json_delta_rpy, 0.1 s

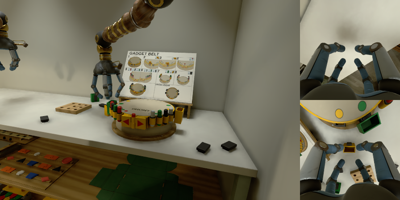R 617 -184 111, -6 -11 -99, -32 94 -9, 62, tips 0 -40 179, 41 0 178, 0 41 179, -40 0 179. L 640 519 215, 0 0 -100, 0 -100 0, 50, tips 0 35 179, 34 0 178, 0 -35 179, -35 0 179. Base. Camera -138 -578 303, 95 21 -25, 23 -97 4

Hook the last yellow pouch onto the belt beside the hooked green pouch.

{"right": {"position": {"x": -0.6, "y": 0.1, "z": -1.0}}, "left": {"grip": 0.26}}
